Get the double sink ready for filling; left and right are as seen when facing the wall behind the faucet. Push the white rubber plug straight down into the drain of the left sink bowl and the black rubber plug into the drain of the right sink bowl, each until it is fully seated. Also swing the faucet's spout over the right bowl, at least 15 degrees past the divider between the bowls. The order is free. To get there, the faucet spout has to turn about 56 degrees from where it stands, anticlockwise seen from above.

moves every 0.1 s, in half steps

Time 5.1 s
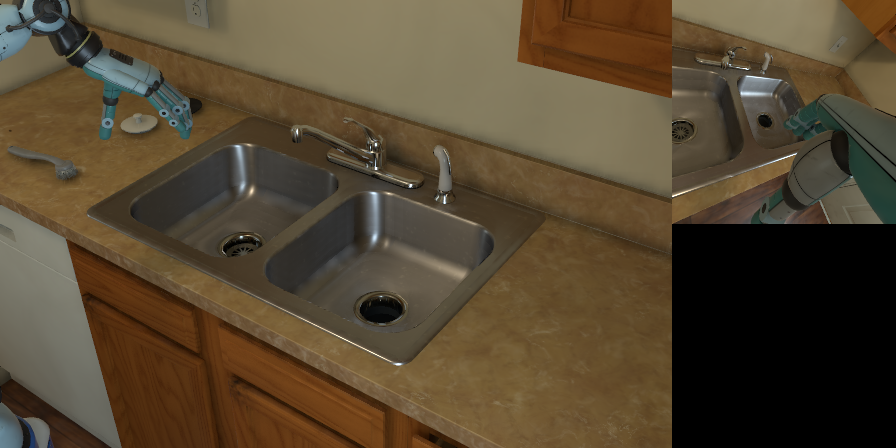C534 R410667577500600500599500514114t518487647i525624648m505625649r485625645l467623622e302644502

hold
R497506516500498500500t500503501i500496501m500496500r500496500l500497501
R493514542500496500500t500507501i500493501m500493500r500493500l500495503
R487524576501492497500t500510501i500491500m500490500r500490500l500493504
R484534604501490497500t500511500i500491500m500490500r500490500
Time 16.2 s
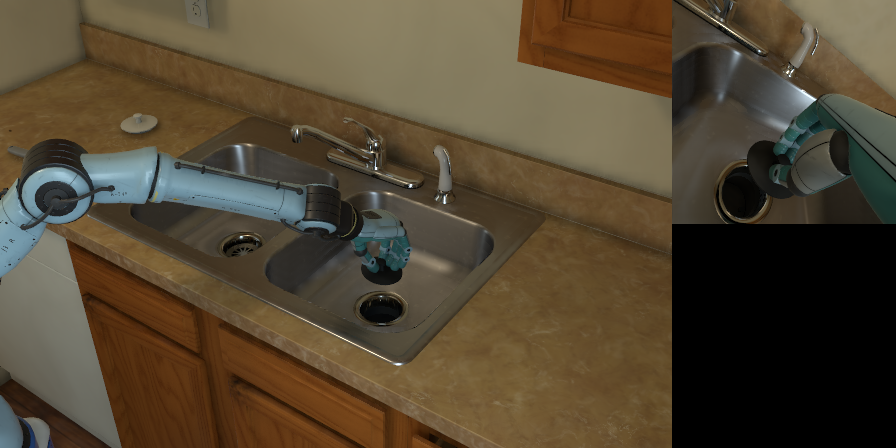C534 R513752586513599511575483564011t518542648i525571649m505571649r485566645l467569630e385666533

R496602501
R498588501
R498576501
R499560498
R499548498
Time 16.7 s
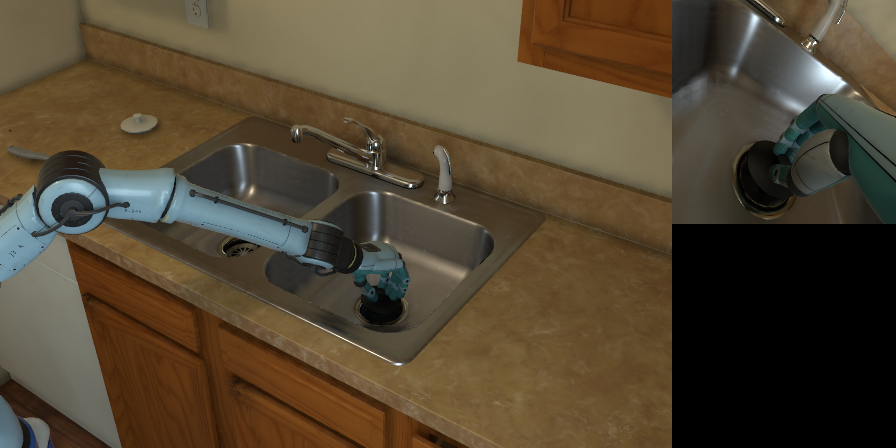C534 R512770586513599511575483564011t518542648i525571649m505571649r485566645l467569630e389672534

R500536500
R500528500
R500518500
Rt501509497i500495498m500496499l500499500
Rt501510497i500494498
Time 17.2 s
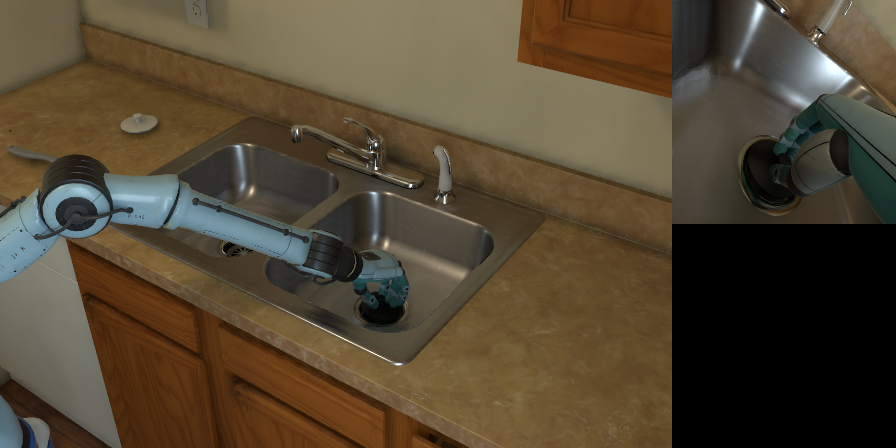C534 R512774586513598512575482564011t518542648i525571648m505571648r485566645l467569630e390674534

Rt501511496
hold
Rm500495499
R498510501t500505499i499497500m500498500
R498504501t500500501i499500500m500500499
R498500501t500499501i500501500m500501500r500501500l500501500
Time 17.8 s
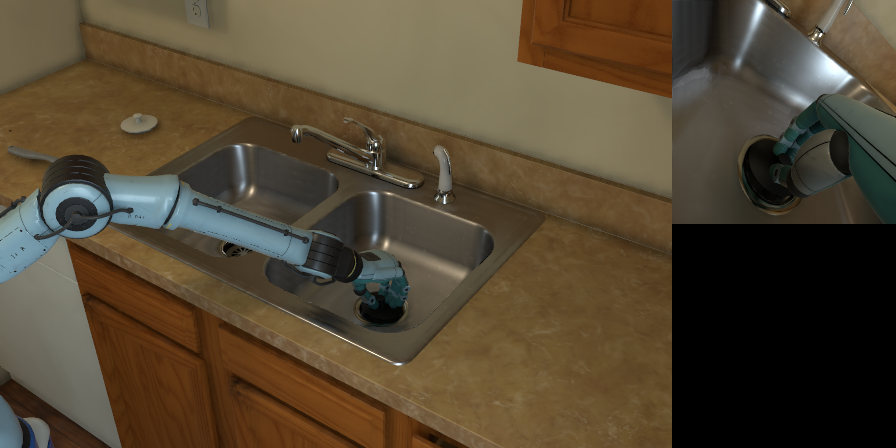C534 R512774586513598512575482564011t518543647i525572649m505571649r485566645l467568630e390674534

R500498500t500499500
R500496500t500498500i501501500m500501500r500502500l500502500
R500492500t500498500r500502500l500502500
R500490500t500493500i500505500m500505499r500506500l500506500
Rt500488500i499511500m501510500r500511500l500512500
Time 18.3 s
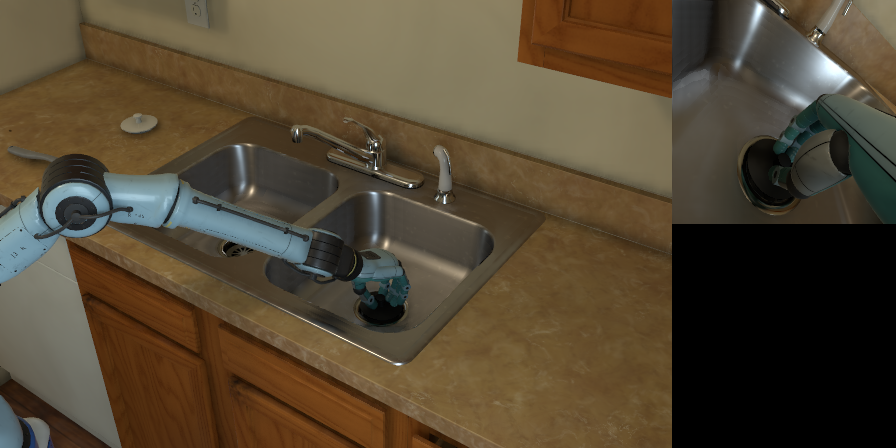C534 R512773586513599511575483564017t518539648i526574649m504574649r485570645l467572630e390674534

R500494500t500489500m500509500r500511500l499513500
Rt500494500i500505500m500505500r500509500l500509500
R500498500
Ri500498500
R500494500
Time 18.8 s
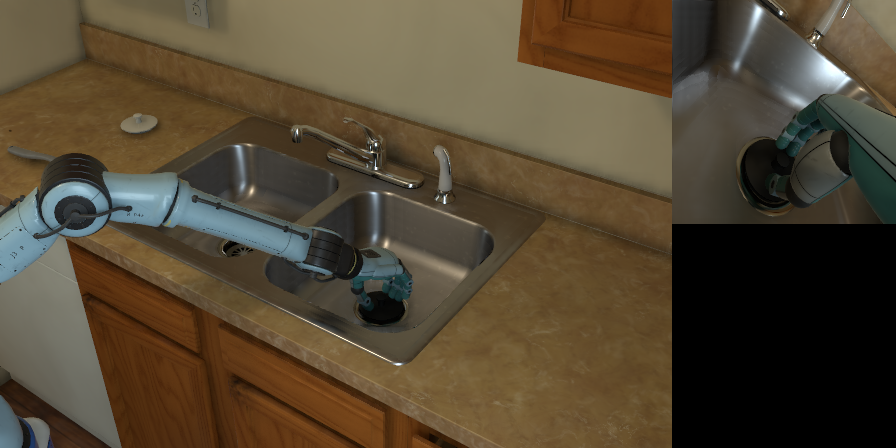C534 R512772586513599511575483564036t518529648i525583649m505583649r485582645l467585630e390673534

R500472500
R498442501500498500500
R491408505498498501500
R482384510498496501500
R473368513496496501500
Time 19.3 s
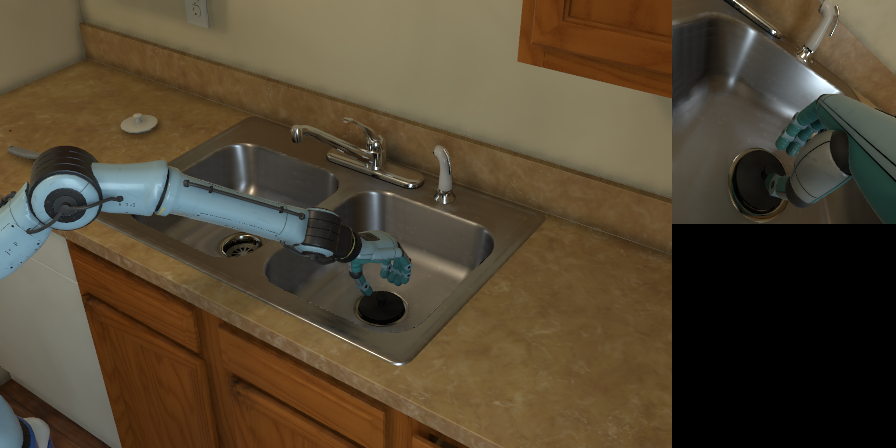C534 R511760587513599511574483565035t518529648i525582649m505583649r485582645l467585630e386668533

R464364518497496503500
R451368525497496503500
R439376533497496503500
R420390546497496503500
R407410556497496503500
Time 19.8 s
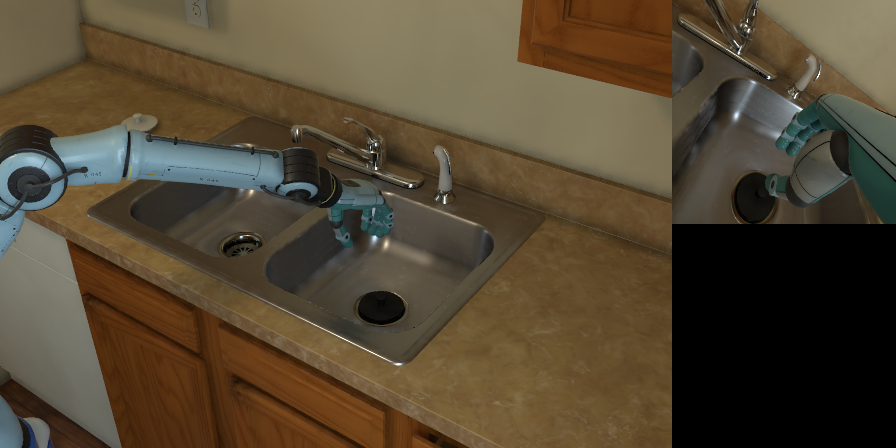C534 R501734592511599509573486567035t518529648i525582649m505583649r485582645l467585630e373659533

R393434565497496503500
R386452570499494503500
R380468576499494503500
R379478579499494503500
R380486582497496503500
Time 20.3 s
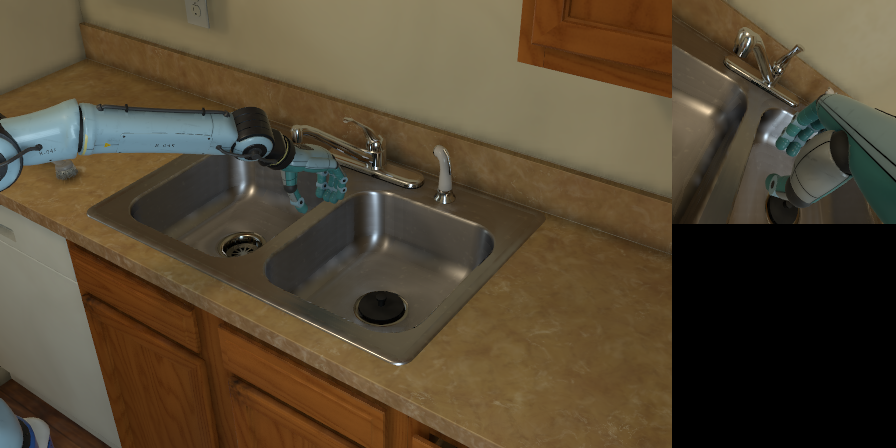C534 R478724607509599508571488570035t518529648i525582649m505583649r485582645l467585630e356651534

R383490586497496503500
R385492591497494505500
R388494593
R391494596499494503500
R391496598499496503500
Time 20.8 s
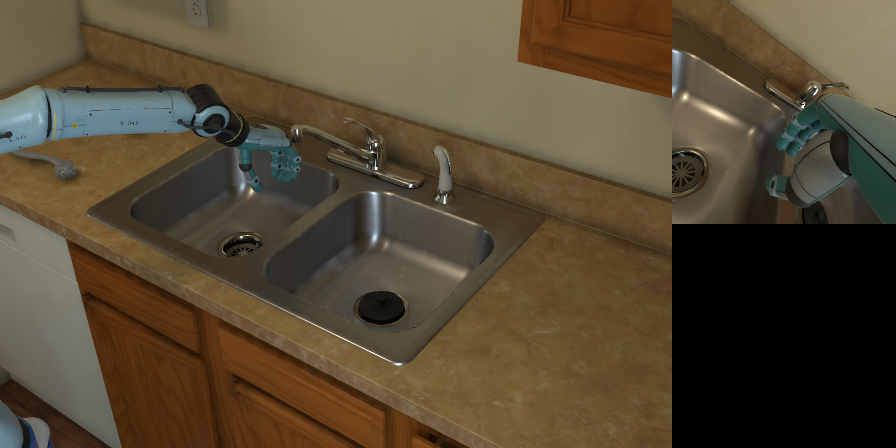C534 R454722625507600506569491572035t518529648i525582649m505583649r485582645l467585630e345648535

R393496601499496503500
R395498601497496505500
R395500603
R397498602499496503500
R398500604499496503500
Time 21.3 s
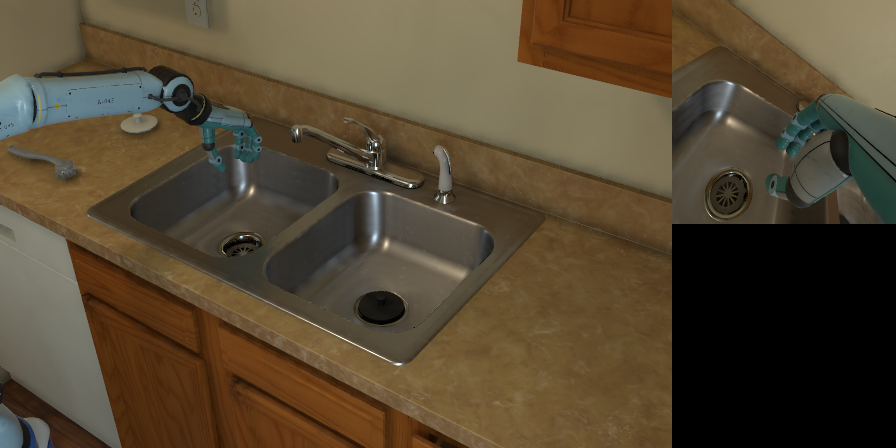C534 R434722644505600505567493574035t518529648i525582649m505583649r485582645l467585630e340648539

R398500604
R398500606499496503500
R398498606
R399500608499496503500
R399500608499496503500
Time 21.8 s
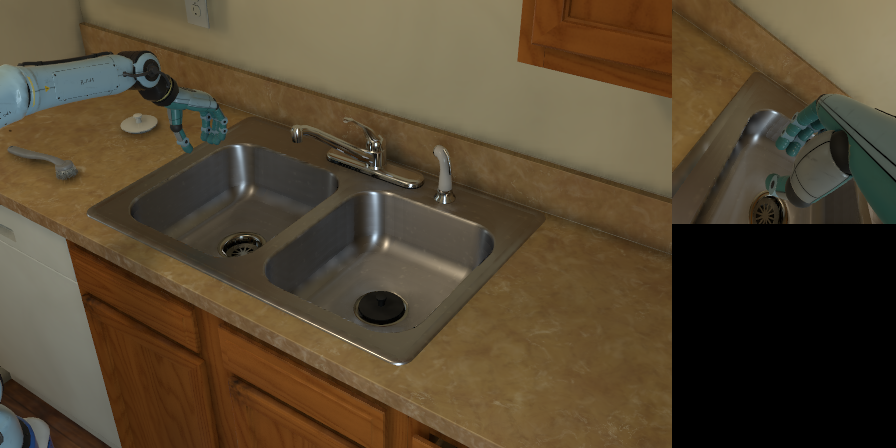C534 R412722668504600503565495575035t518529648i525582649m505583649r485582645l467585630e338650548

R401500607499496503500
R400502605499496503500
R401502607499496503500
R399502608499496503500
R401502607499496503500
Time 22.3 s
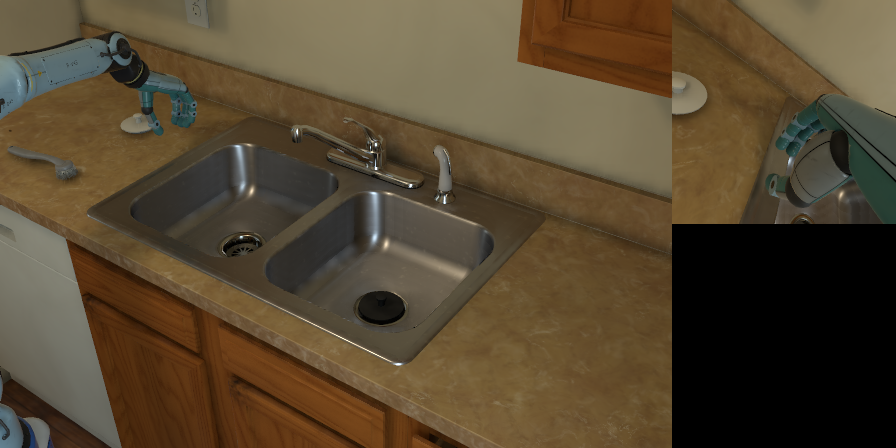C534 R391722690503600502564497577035t518529648i525582649m505583649r485582645l467585630e336654561

R401502607499496503500
R400500605499496504500
R400502605499496504500
R408502598499496503500
R416502589
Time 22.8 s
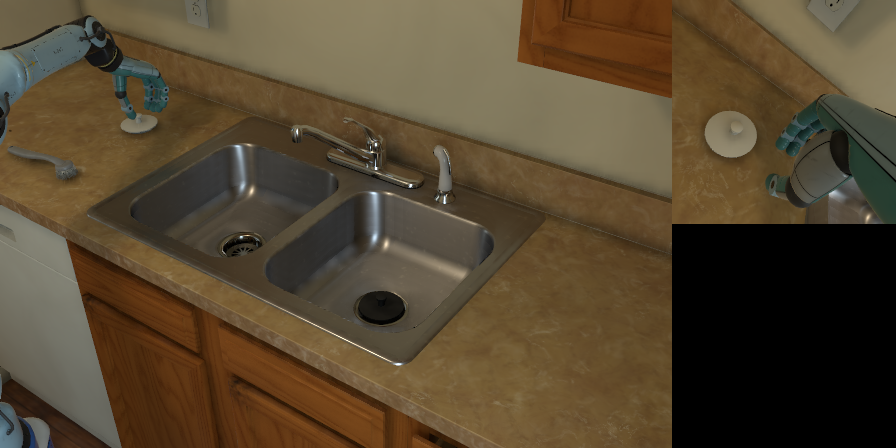C534 R371722712501600500562499579035t518529648i525582649m505583649r485582645l467585630e333661579

R430500574501496502500
R444500559
R466500537501498502500
R483500518
hold
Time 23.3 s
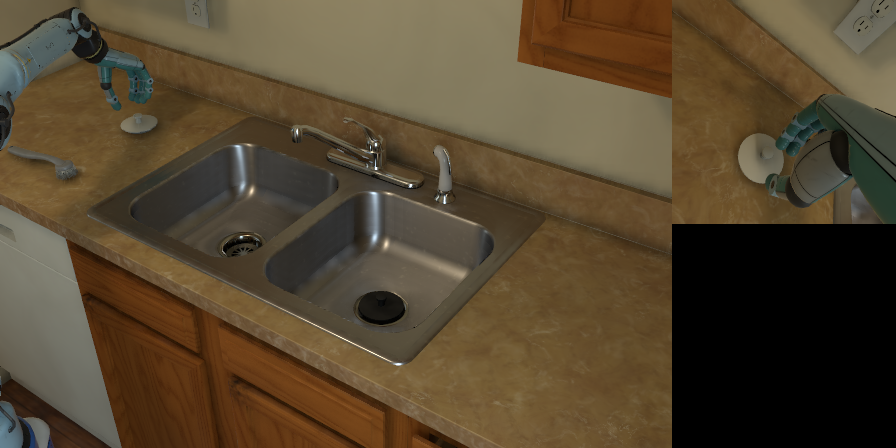C534 R361722723500600500560500580035t518529648i525582649m505583649r485582645l467585630e330667589

hold
hold
hold
R506512513
R513524527
R519542538
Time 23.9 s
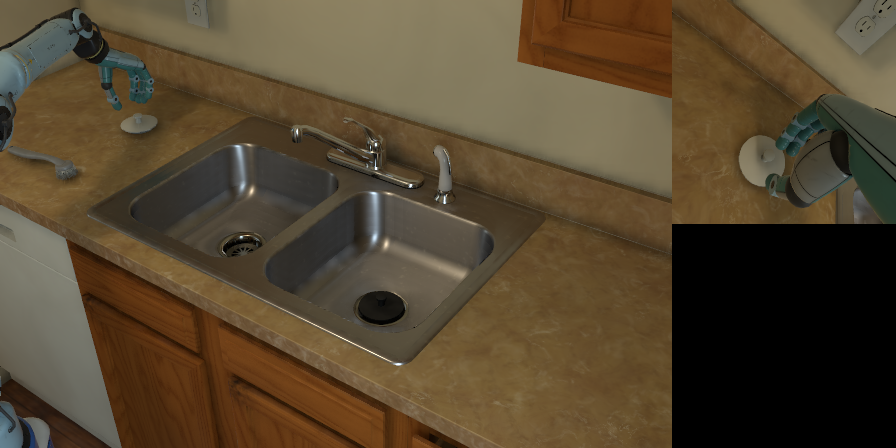C534 R361724725500600500560500580035t518529648i525582649m505583649r485582645l467585630e331668590

R519550538
R514552529
R508552518t500501500m500499500r500498500l500498500
R503544508t500504500i500497500m500496500r500495500l500495500
R501536502t500504500r500495500l500495500
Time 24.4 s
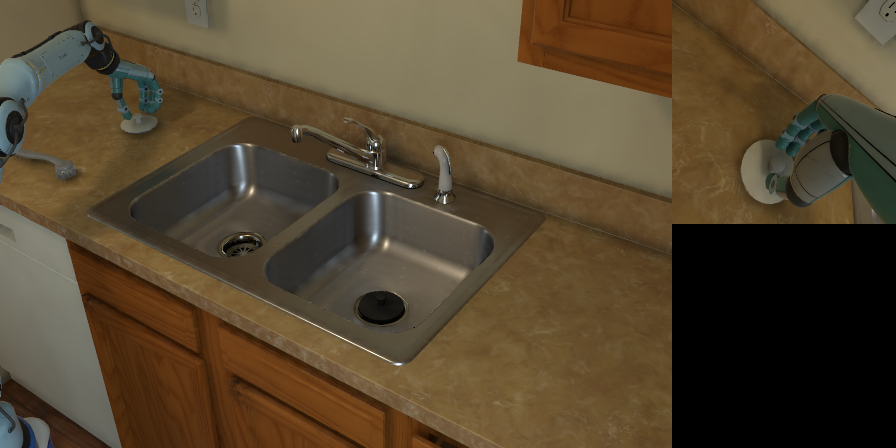C534 R364734731500600500560500580033t518530648i525581649m505581649r485580645l467583630e332673596

R500524500t500504500i500497500m500496500r500495500l500495500
Rt500504500i500497500m500496500r500495500l500494500
Ri500497500m500496500r500495500l500494500
Rt500503500i500497500m500496500r500495500l500494500
Rt500503500i500497500m500496500r500495500l500494500
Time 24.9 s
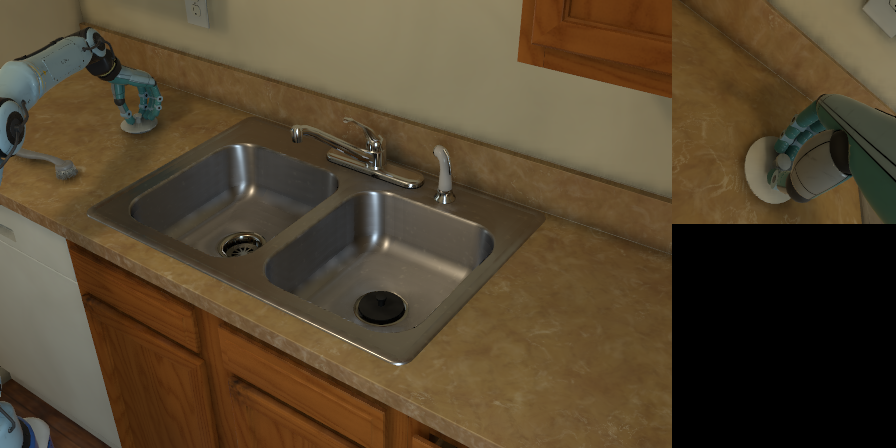C534 R364737731500600500560500580022t518536648i525576649m505575649r485573645l467574630e332674596

Rt500504500i500497500m500496500r500495500l501494500
Rt500504500i500497500m500496500r500495500l501494500
Rt500499500i500497500m500499500r500495500l500494500
Ri500496500m500501500r500495500
Rt500503499i500501500m500499500r500502500l500504500
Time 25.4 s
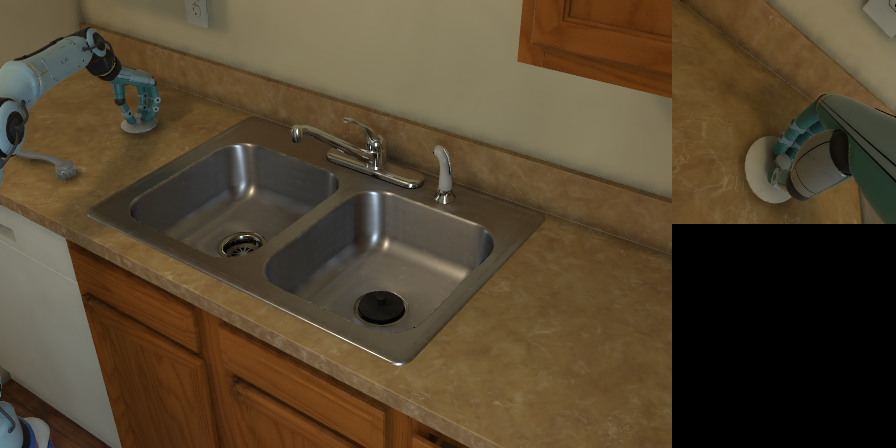C534 R364737731500600500560500580017t518537648i525573649m505572649r485565645l467565630e332674596

R504486494t500510498i500499499m500498499
R510462486t501513497i500498499m500497499
R526434470t500508498
R540416451t500507498i500495499m500496499
R561418429
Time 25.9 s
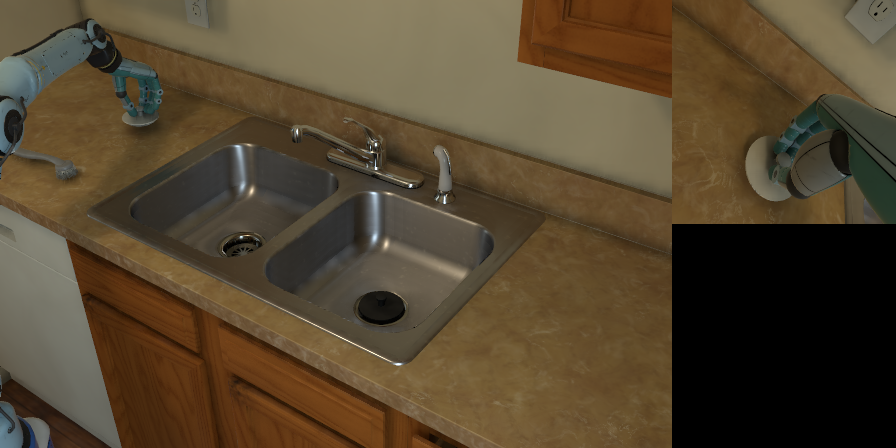C534 R367729727500600500560500580014t519541647i525573649m504572649r485568645l467570630e333670593

R574436412t500509497i499494498
R584460398t500510497m501495498
R590480392t500511497
R593492389t500507498i500496499m500496498
R593498389
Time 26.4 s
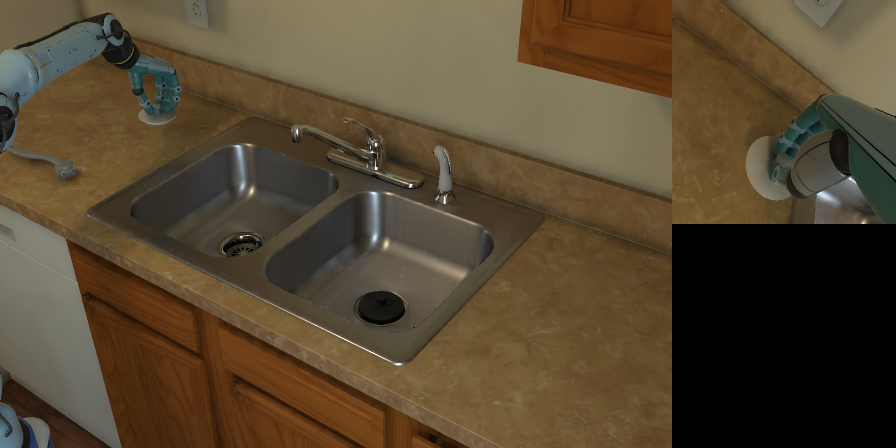C534 R384720707500600500560500580013t519541647i525572649m505571649r485568645l467570630e338660575

R593500389t500509498i500495499
R593500389t500510497i500494498
R593500389t500511497
R593502389t500511497i500493498m501495498r500499500l500499500
R593500389
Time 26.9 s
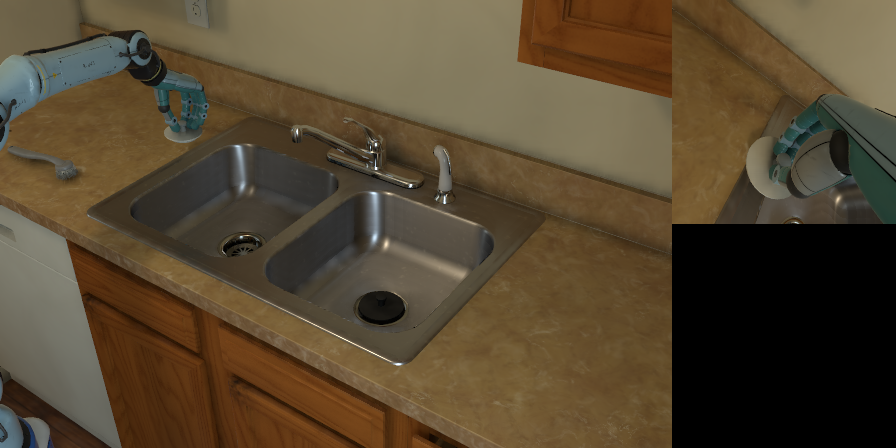C534 R403721684500600500560500580012t518541648i525572649m504571649r485568645l467570630e341654559

R595500386
R595504388
R593508389
R590522392
R585538395
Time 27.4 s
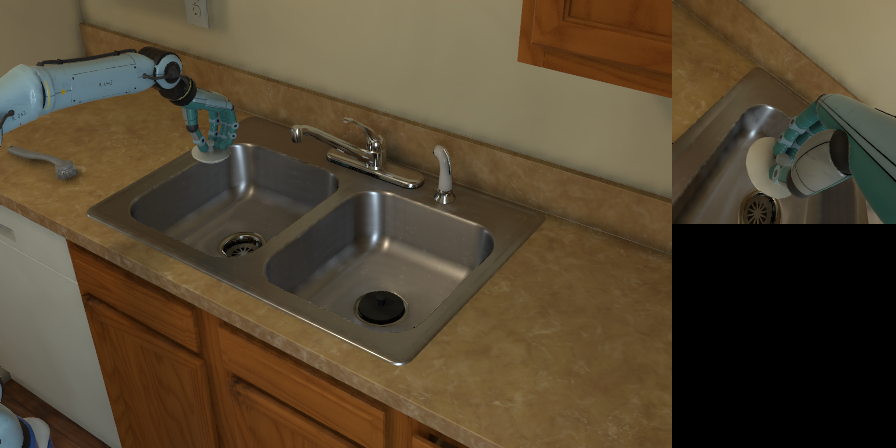C534 R420722663500600500560500580012t518541648i525571649m505571649r485567645l467569630e343651547

R575560409
R560578427
R542584450
R525578468
R513558483500500500500t501509498i499496499
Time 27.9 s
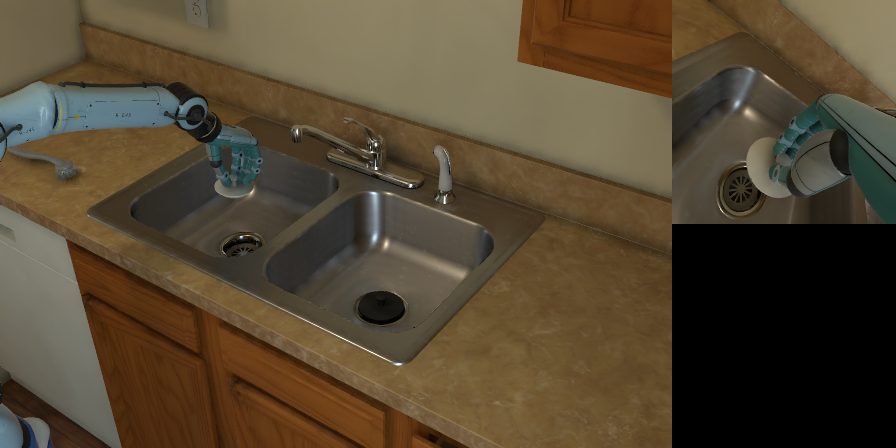C534 R434735647500600500560500580011t518542648i525571649m505571649r485567645l467569630e346651544

R506534492t500507498i499497499m500496499
hold
Ri500496499
hold
hold
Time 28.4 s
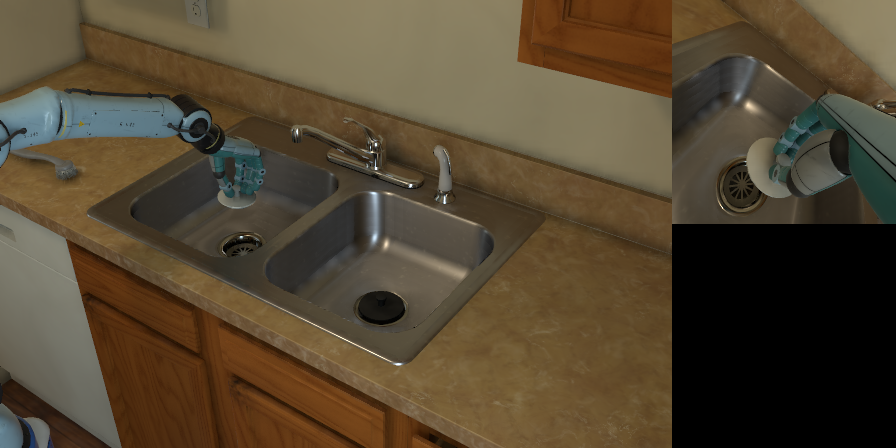C534 R435741646500600500560500580012t518541648i525572649m505570649r485567645l467569630e347652544

R499526498t500509498i500495499r500499500l500499500e506496506
R499554498
R497590497i500494498m500495498
R497604497
R497608497t501509497
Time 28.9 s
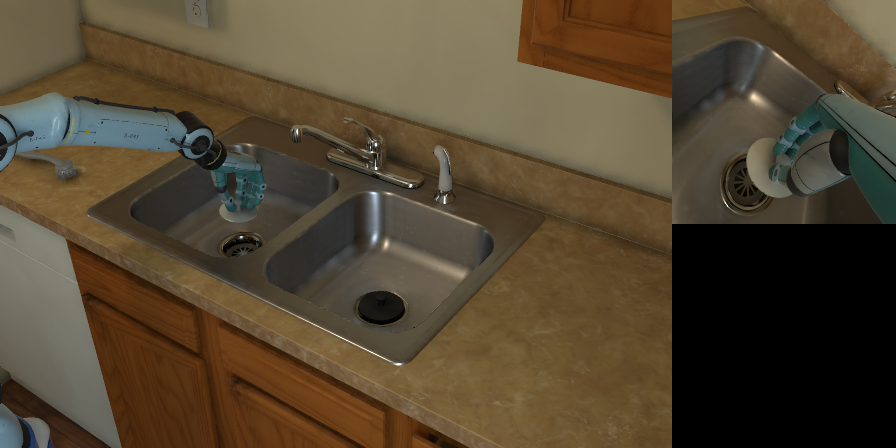C534 R435750646500600500560500580011t518541648i525571649m505570649r485566645l467568630e350653547

R497600497i499496499
R497590499
R499576498
R500562500
R500546500
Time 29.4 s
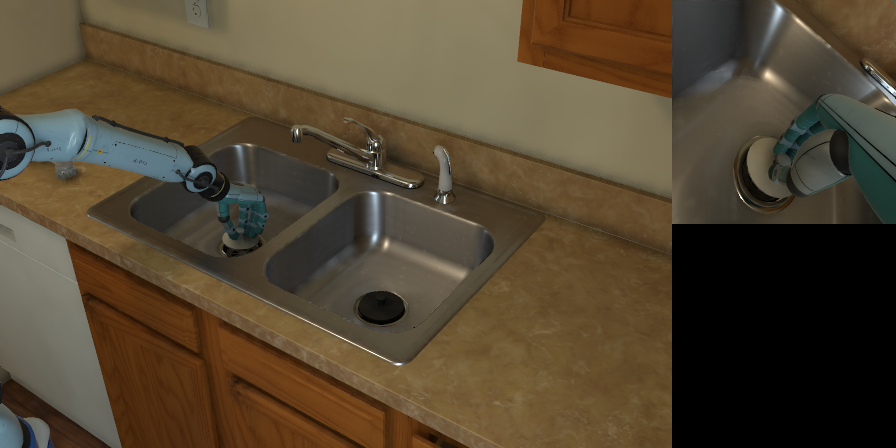C534 R434771645500600500560500580011t519542648i524571649m504570649r485566645l467568630e354657552

R499536498
R500526500
R499520498
Rt500511497i500495498m500497499
Rt500512496
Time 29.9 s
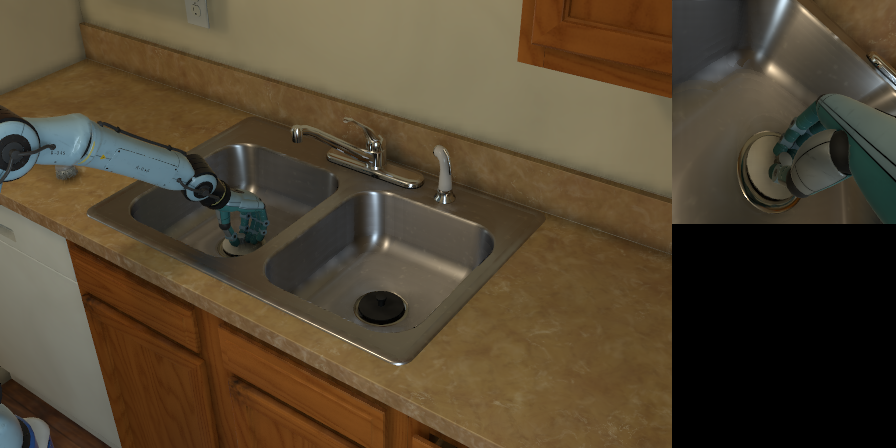C534 R434774645500600501560500580010t519542647i525571649m504569649r485566645l467568630e355658553

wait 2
R500508500t500506498i500497499m500498499
R500502500t500500501i500500501m500499500
R500500500t500499500i500501500m500501500r500501500l500501500
R500498500m500501500
R499494498t500500499i500501500m500501500r500502500l500502500
R497490499t500499500i500502500m500501500r500502500l500502500
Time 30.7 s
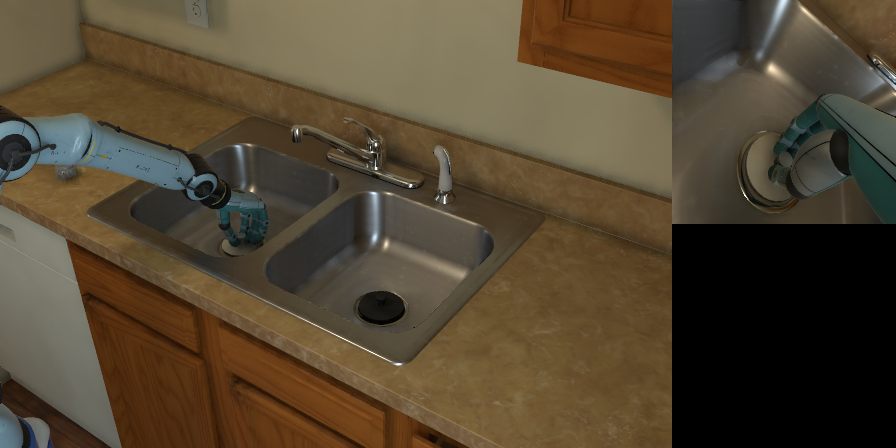C534 R434774645500600500560500580013t519540647i525572649m504571649r485567645l467569630e355658553

Rt500495500i500505500m500506500r500506500l500506500
R500492500t499490501i500510500m501512500r500510500l499511500
R500496500t499490501i500513500m501513500r500510500l500513500
Rt499494500i500506500m501506500r500510500l501510500
Ri500501500
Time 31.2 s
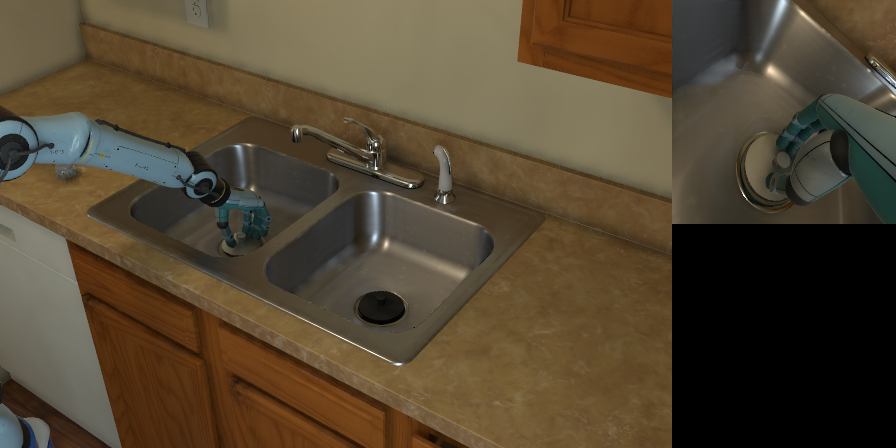C534 R434773645500600500560500580037t518530648i525585649m505584649r485579645l467583630e355658552

Ri500497500m500498500
R500486500500502500500
R501460502500508500500
R509426508500514500500
R521398518500520500500
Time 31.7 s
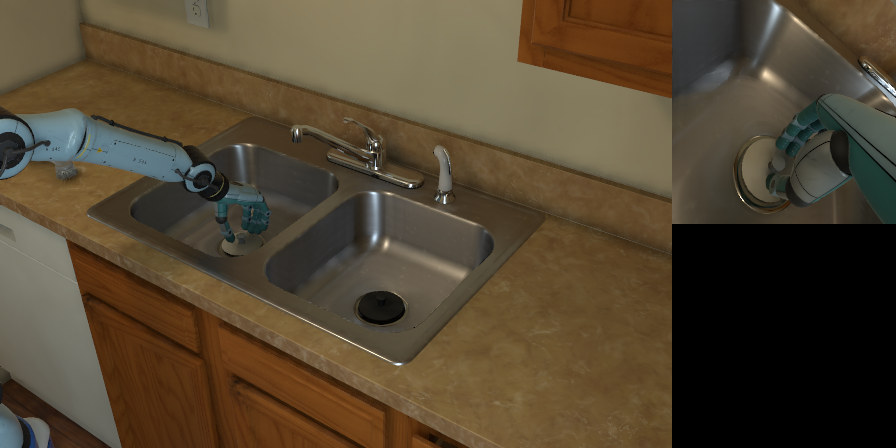C534 R434768645500600500563500578035t518530648i525582649m505582649r485583645l468585630e353656551

R535384530500522500500
R549380540499524498500
R558380548497524499500
R564380552497524499500
R562378553500524500500
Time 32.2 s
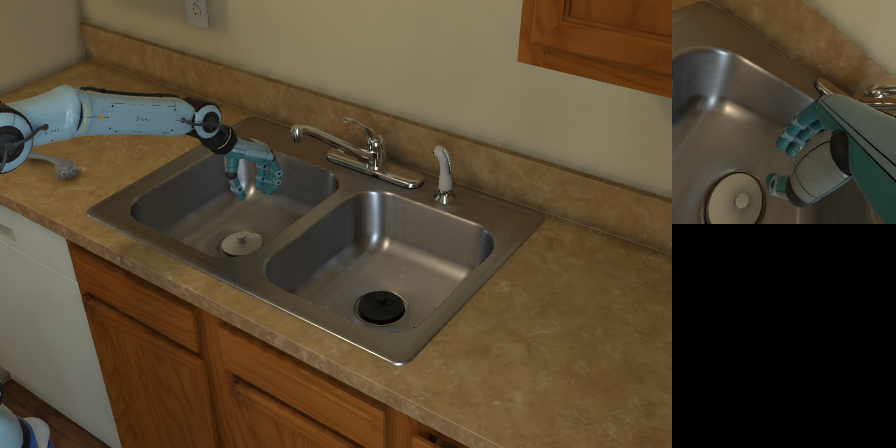C534 R444744653500600500575500567035t518530648i525582649m505582649r485583645l468585630e354655553

R559376550500526500500
R554376541500526500500
R550378530499526498500
R547396503499520498500
R545424470499510498500
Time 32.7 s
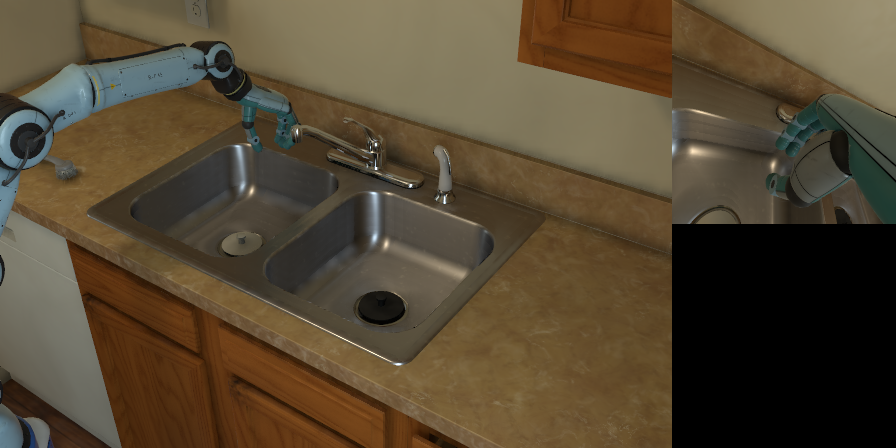C534 R455719661500600500585500552035t518530648i525582649m505582649r485583645l468585630e359658561

R544454441500494500500
R538476424502476499500
R535490416502462499500
R534496413502454499500l498500500
R538500413500452500500
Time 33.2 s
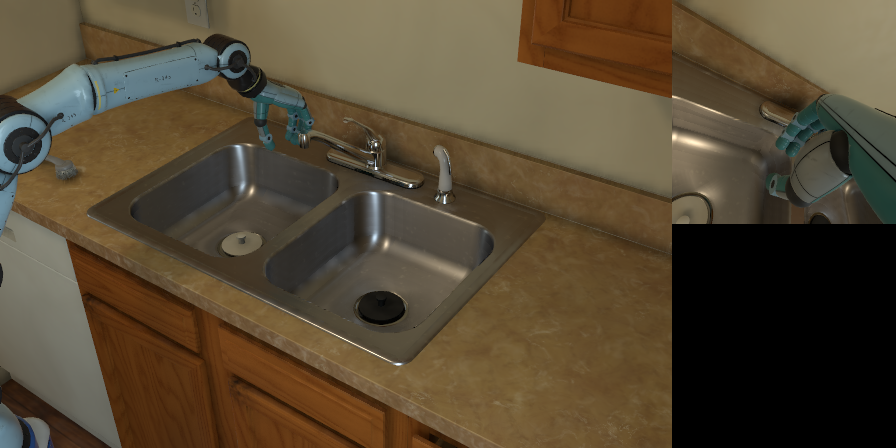C534 R463713647500600500576500565035t518530648i525582649m505582649r485583645l469585630e361655553

R543500416500452500500l497500500
R551500420500452500500
R554500423500452500500l497501499
R560500427502452499500
R564500432502452499500l497501500
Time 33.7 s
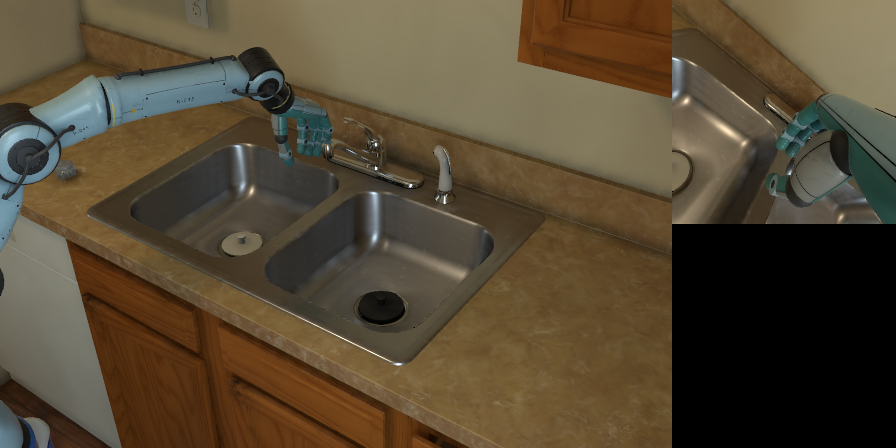C534 R472713632500600499553501585035t518530648i525582649m505582649r485583645l468585629e368657546

R569502437501452502500
R573504442501454502500
R571504449501456502500
R566502457501462502500
R551504468500470500500l498499500
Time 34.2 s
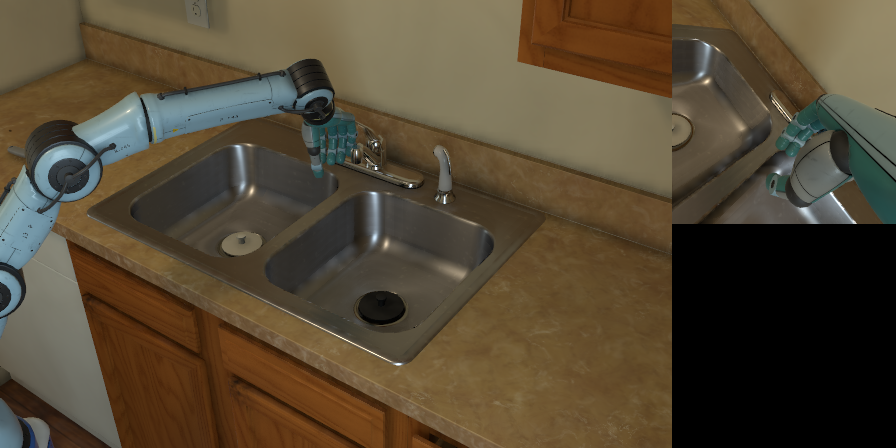C534 R486712620500600500520500598035t518530648i525582649m505582649r485583645l467586630e385665546

hold
hold
hold
hold
hold
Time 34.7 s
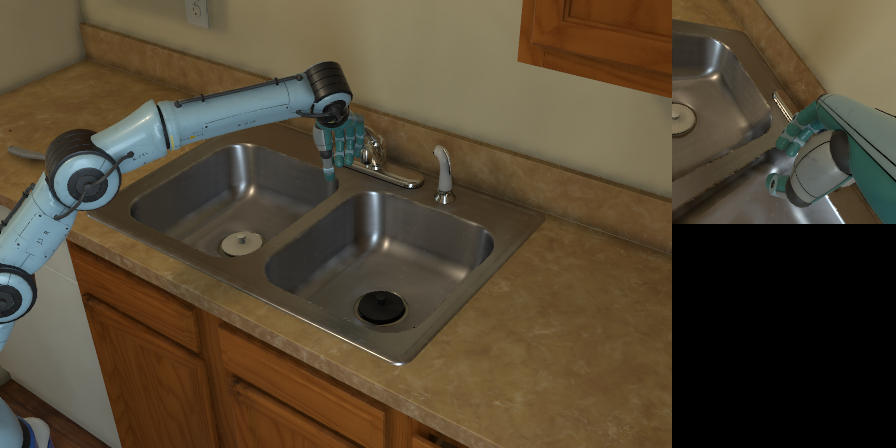C534 R490712617501600500512500599035t518530648i525582649m505582649r485583645l467586630e391669546

R490496476t500496500i500504500m500504500r500504500l498502501
R475488449t500492500i500507500m500508500r500508500l499506500
R464472417t500489500i500510500m500511500r500510500l499509500
R461456397t500489500i500511500m500511500r500511500l501509499
R466444385t500489500i500511500m500511500r500511500l501511500
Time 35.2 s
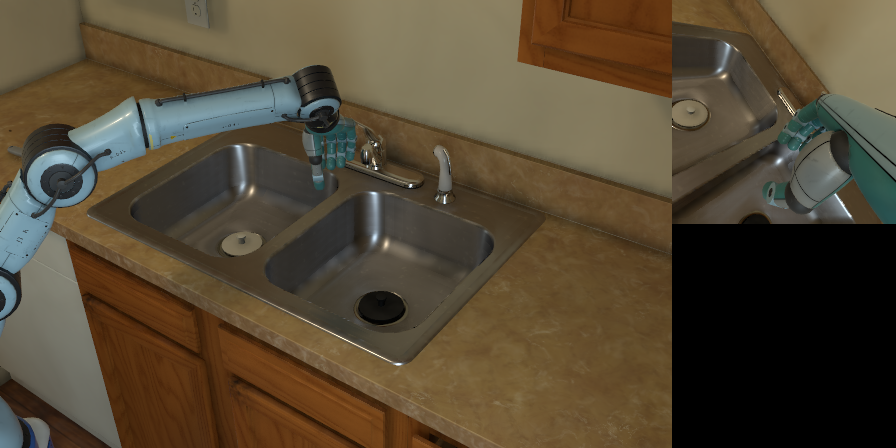C534 R485708604501600500512500599060t518517648i525595649m505595649r485596645l467597630e384663539

R470440386t500489500i500511500m500510500r500511500l501511500
R475444399t500489500i500511500m500511500r500510500l501508500
R480454416t500489500i500511500m500511500r500510500l501506499
R486470446t500489500i500510500m500511500r500511500l500509497
R493484473t500488500i500510500m500511500r500511500l499510496
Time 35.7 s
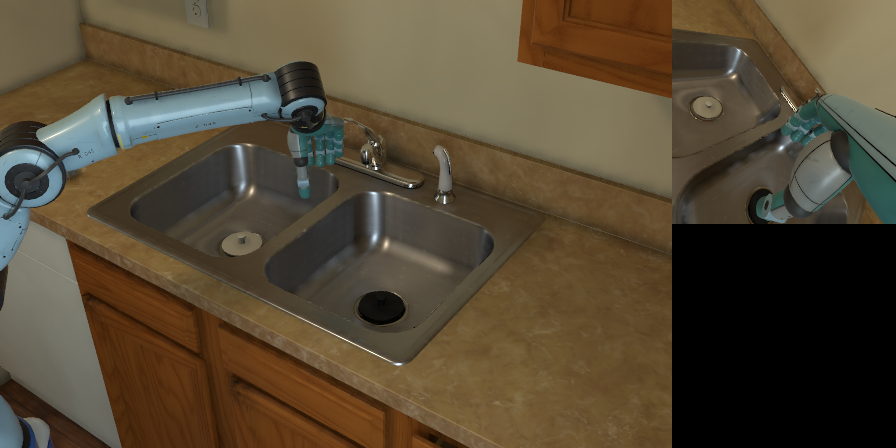C534 R480698586501600500512499599095t518500648i525612649m505612649r485613645l467612628e376657531

Rt500489500i500509500m500511500r500511500l499510496
Rt500490499i500509500m500510500r500510499l499509495
Ri500507499m500507500l500506497
hold
Rr500501500
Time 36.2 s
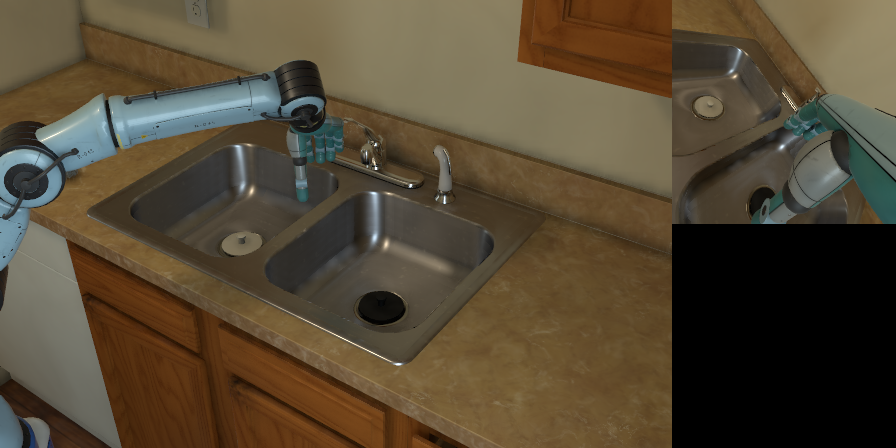C534 R480698586501600500512500599114t517488647i525625648m505625649r485625644l467622623e376657530

hold
hold
hold
hold
hold
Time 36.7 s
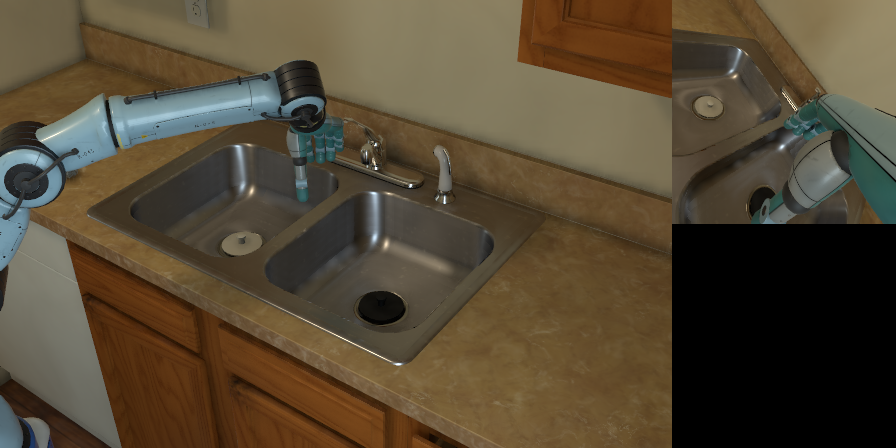C534 R480698586501600500512500599114t517488647i525625648m505625649r485625644l467622623e376657530

hold
hold
hold
hold
hold
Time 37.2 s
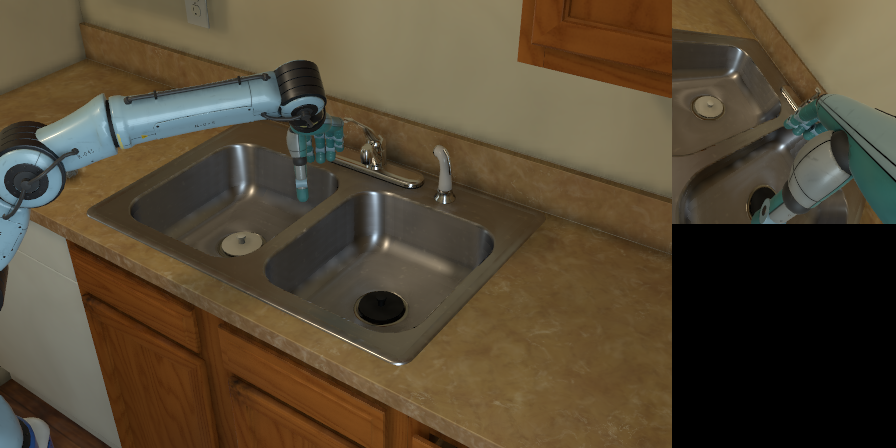C534 R480698586501600500512500599114t517488647i525625648m505625649r485625644l467622623e376657530

done
